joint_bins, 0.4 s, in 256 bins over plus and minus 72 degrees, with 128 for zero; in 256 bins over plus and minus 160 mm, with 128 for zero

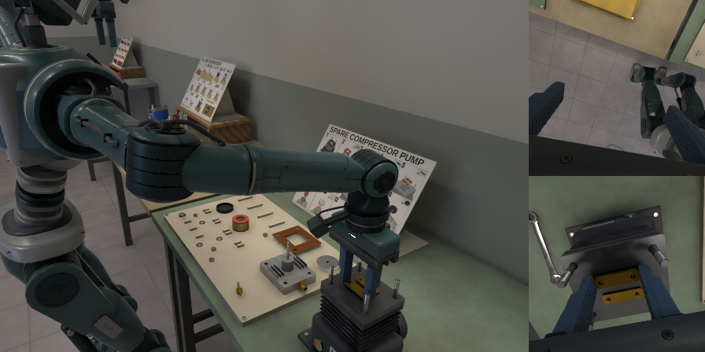R joints 84 91 -94 74 -87 80 -11, 346 -643 175, 1 0 -100, 10 100 1, 47. L joints 20 136 2 105 139 -100 12, 283 396 512, 0 0 -100, 0 -100 0, 110. Torso joints 435. Base. Camera -95 -960 605, 55 73 -40, 80 -60 0

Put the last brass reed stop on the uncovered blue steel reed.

127 127 127 127 129 126 128 104 128 128 128 128 128 128 128 255 128 128 128 128
